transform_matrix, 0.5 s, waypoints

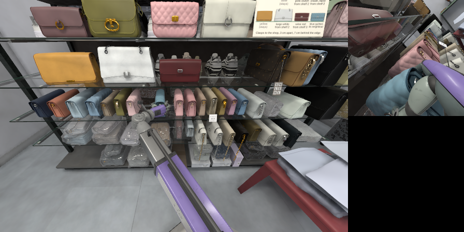R 745 236 748, 100 4 -9, 4 -100 4, 72, tips 15 4 122, 21 91 122, 4 91 123, -13 92 119, -28 91 103. Base. Head -2 33. Camera 45 169 1102, 84 -3 -55, -3 -100 0
matrix: 0.084 0.043 0.996 0.745 0.040 -0.998 0.040 0.236 0.996 0.037 -0.086 0.748; gripper: 0.072; thumb: 0.015 0.004 0.122; index: 0.021 0.091 0.122; middle: 0.004 0.091 0.123; ring: -0.013 0.092 0.119; little: -0.028 0.091 0.103
base: 0.000 0.000 0.000
head: -0.031 0.580

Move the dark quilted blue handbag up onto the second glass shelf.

matrix: 0.083 0.044 0.996 0.752 0.041 -0.998 0.041 0.236 0.996 0.037 -0.085 0.748; gripper: 0.068; thumb: 0.015 0.003 0.122; index: 0.021 0.085 0.122; middle: 0.004 0.086 0.123; ring: -0.013 0.087 0.119; little: -0.028 0.092 0.104
head: -0.032 0.580
